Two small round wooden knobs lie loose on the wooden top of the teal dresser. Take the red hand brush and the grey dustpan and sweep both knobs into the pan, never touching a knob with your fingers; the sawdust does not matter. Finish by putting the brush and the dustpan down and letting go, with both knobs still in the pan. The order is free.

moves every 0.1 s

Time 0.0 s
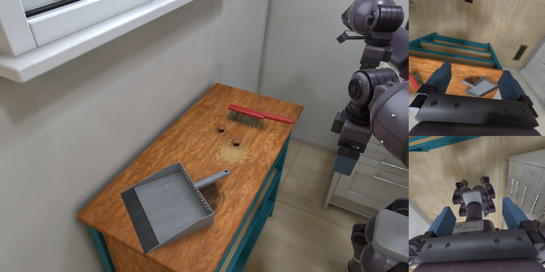C539 R627616470501600500550500587094e648593551 L581619380500600500450499413094e600575296

hold
R499504501e497506501 L499504501e491510500
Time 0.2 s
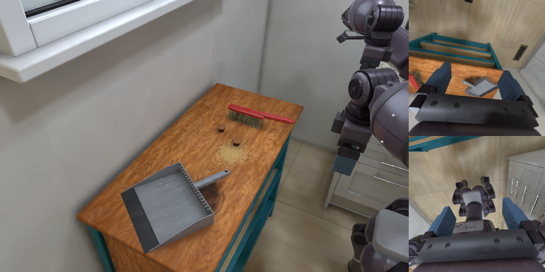C539 R627616470501600500550500587094e648593551 L581619380499600500450499413094e600575296

R497513501499500499500e489517503 L498513501499500499500e481525500
R496523502499500498500e481528504 L496523502499500498500e480534501
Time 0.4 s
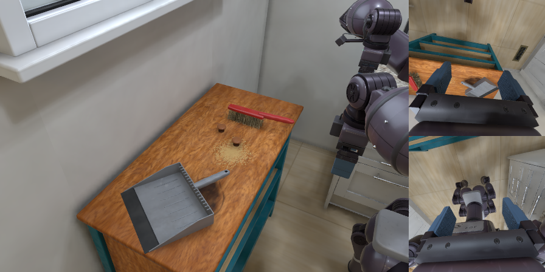C539 R627619470501600499550500587094e647596551 L581621380500600499450499413094e596579296

R496528502e478531504 L496528502500500498500e500521503
R500524500500500500500e480525503 L500529508503505495500e529488512
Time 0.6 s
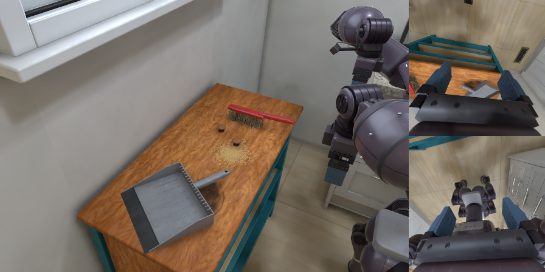C539 R626626471503600499550500587094e642604553 L579628381502600499450500413094e594585296

R504517498e483519502 L500523504501503497500e545470521
R503516499e484517501 L494522499496498499500e533479524
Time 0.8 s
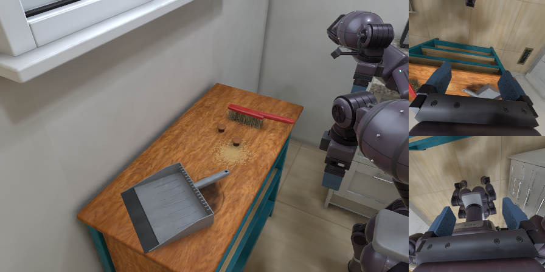C539 R627630470502600499550500587094e638608553 L580634382505600499448501414094e603579300

R501514500501500501500e484515500 L491522499495497498500e511500518
R501507499e487508498 L494516501e501511510
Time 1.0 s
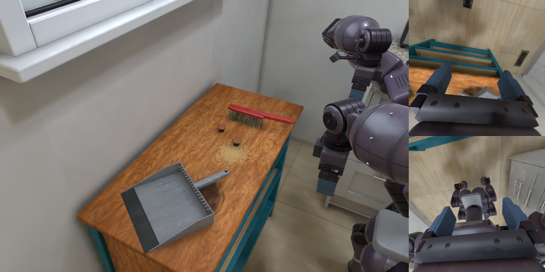C539 R627633470502600499550500587094e635611553 L578638382507600496450500414094e606578305

R503500498 Le501508503
R503497498500500501500
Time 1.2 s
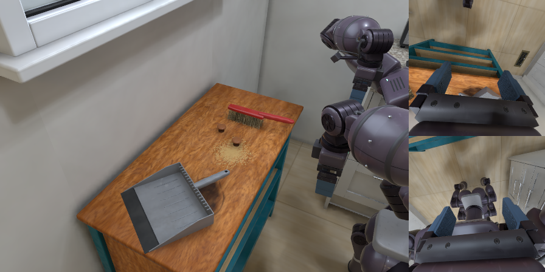C539 R628632470501600500550500587094e633612553 L578639382507600496450500413094e607580305

hold
hold
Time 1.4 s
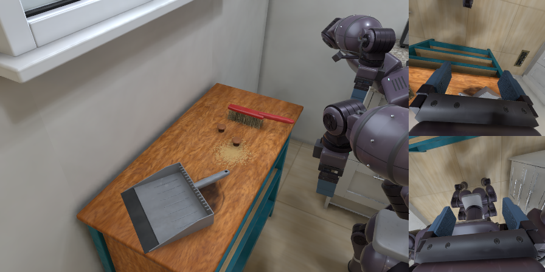C539 R628632469500600500550500587094e633611553 L578639382507600496450500413094e607580305

R498502501500500499466 L498502501499498500466
R498502502 L495502502499492500500e491501502
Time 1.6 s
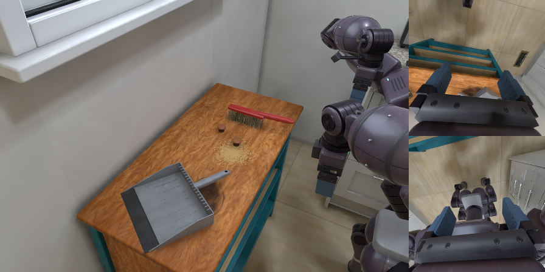C539 R627632470501600500550500587094e633611553 L577639382507600495451499413094e607580305

R495503504499500499500 L490504505499484500500e481505501
R490506506499500498500 L483508509499474499500e468512501
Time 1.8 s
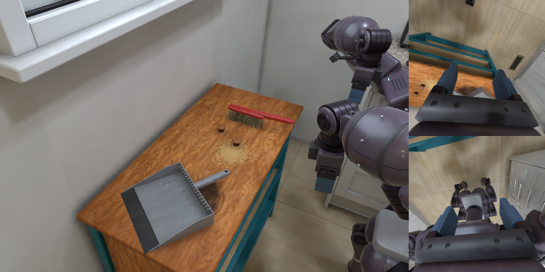C539 R626633471502600499550500587077e633613553 L575640384508600495465498406064e603581306

R487508508499500498500 L478509512499466500500e458518501
R484509510499500498500e510508508 L476509513498461500500e454523501
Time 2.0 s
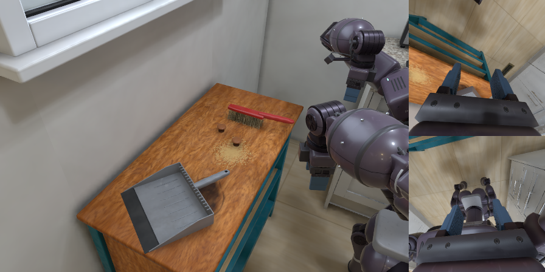C539 R623635473503600499550500587060e634615554 L570642386509600497491498400060e594584306

R481510511498500497500e514504510 L476510513498459500500e459522504
R479512513498500497500e511508509 L475511513498459500500e470513508
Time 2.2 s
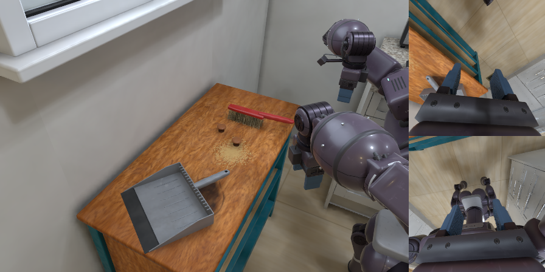C539 R619637475506600497550500587060e637616556 L565644389510600498521496402060e585589307

R477512514498500497500 L474511513498459500500e483497514
R478512514498500496500 L475510513498459500500e487491516
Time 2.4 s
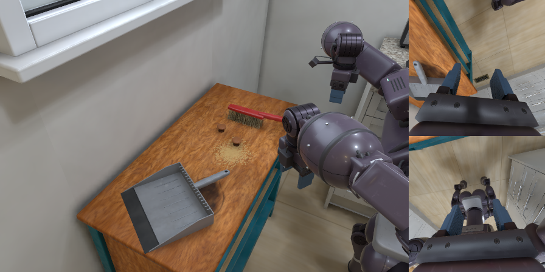C539 R615639477507600496550500587060e638619558 L560646391510599499543495410060e581589310

R478512515498500496500e507508505 L475510513498460501500e485495515
R477513514498500497500e509502505 L474510513499460501500e485497515
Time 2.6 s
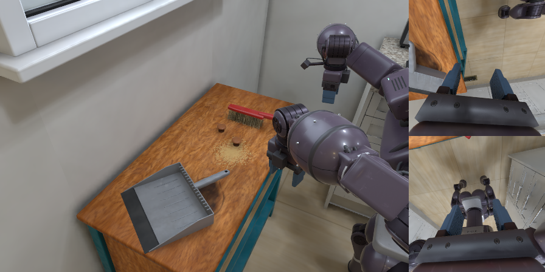C539 R611642480511599494550500587060e640621559 L555648394510600500567494426060e578588313

R477513514498501497500e506505504 L474510513499459500500e486497516
R478513514498500497500e501510502 L475510513498459500500e485499516
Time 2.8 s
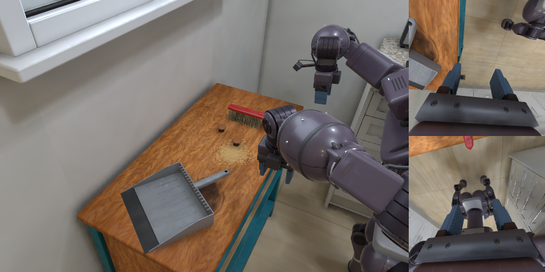C539 R605645484514599492550500586060e641622560 L548651398509600502590493456060e575587317

R477513514498500497500 L475510513498460500500e487498517
R477512514498500496500 L474510513498460501500e487498517
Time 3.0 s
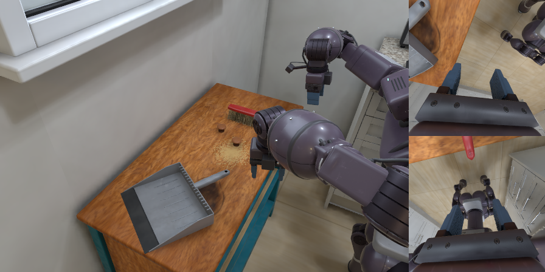C539 R599648487516598491550500587060e641625560 L543653401508600503598492484060e572587321

R478512514498500496500 L474509513498459501500e486501516
R478512514498500497500e498505500 L475510513499459501500e485503516
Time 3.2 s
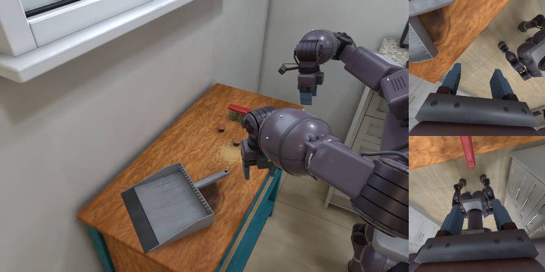C539 R595651490519598489550500587060e640627560 L538655404506600504599493515060e569586324

R477513514498500497500e499498499 L475511512499459500500e485504516
R477511514498500497500e498497498 L474510513498460500500e485503517
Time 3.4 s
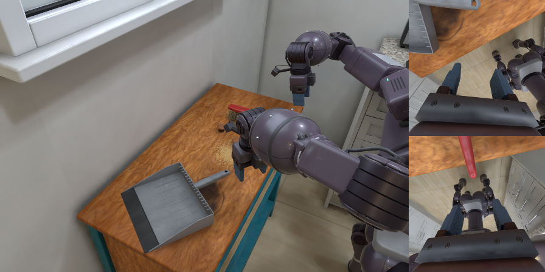C539 R590653494522597488550500587060e640627560 L532657407505600505590493543060e566587328

R478512513498500497500 L474509512498460500500e486502519
R477513514498501497500 L474510513498459501500e486504519
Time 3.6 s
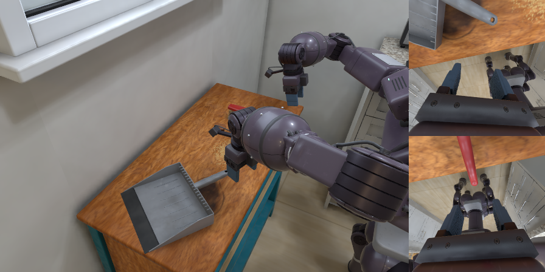C539 R585656496524596486550500587060e639627560 L527659410504600504573494568060e563588332

R477513515498501496500 L474510513498459501500e485508517
R478512514498500496500e491504496 L475510512499460500500e485510516
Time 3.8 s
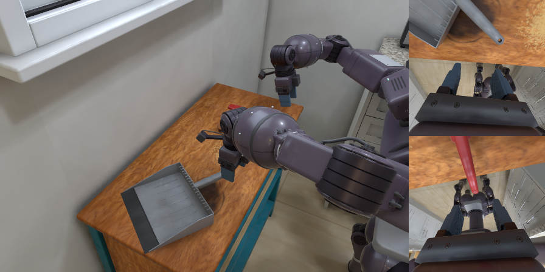C539 R581658499526595485551500586060e637629559 L522661412502600504556496583060e560589336

R478512513498500497500e492497495 L475509511499460500500e486509518
R479511513498500497500e492497495 L475510512498459500500e486510519
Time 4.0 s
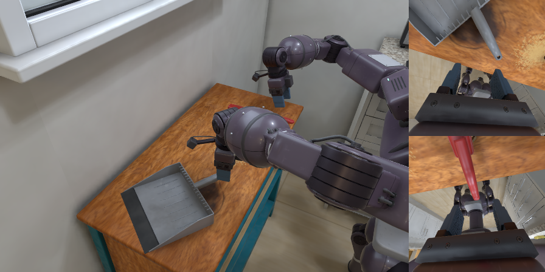C539 R576661503529594483551500586060e635629558 L516663415501600503522497597060e557591340

R481510512499500498500 L475509512498459501500e486510521
R484509510499500498500 L475510512498460501500e486514518
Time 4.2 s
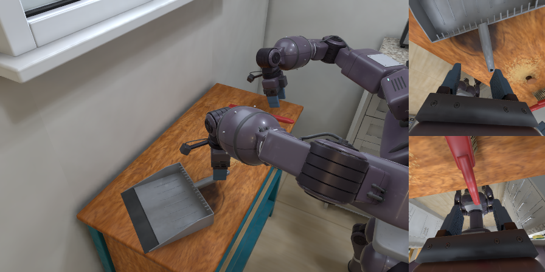C539 R572663505531593482550500586060e633629557 L511665418500600502492498600060e554593345

R486507508499500498500 L476509511499463501500e487514517
R490506506 L482508508499471500500e490512513
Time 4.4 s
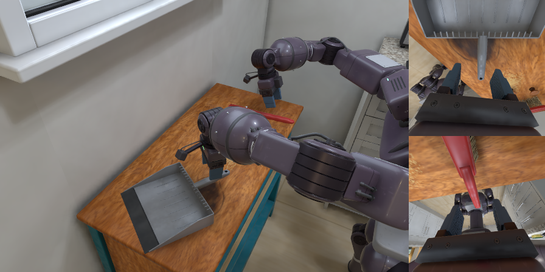C539 R569665507532593481550500586060e631630556 L506667420500600501467499594060e551597348

R493504503500500499500 L488504506499480500500e494507510
R497501502 L494502503500489500500
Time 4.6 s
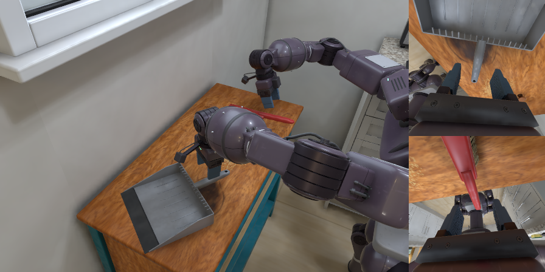C539 R568665507533592481550499586060e630631555 L504668421500600500456500590060e549598351

hold
hold
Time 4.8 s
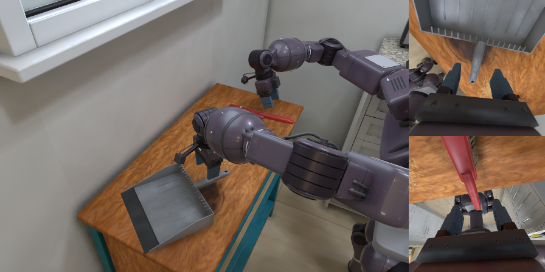C539 R568666507533592481551499586060e630631555 L503668421500600500454500589060e549598351

hold
R502508498 L500508501
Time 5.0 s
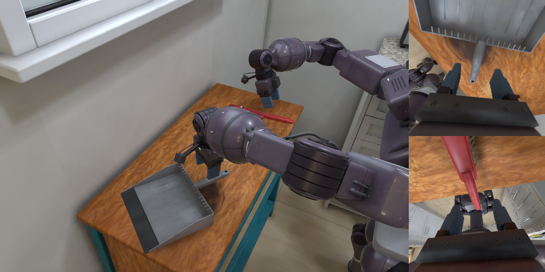C539 R568666507533593481551499586060e630631555 L503668422500600500454499589060e549598351

R503518495 L499518501
R504528493500499500500 L499528501e493513503
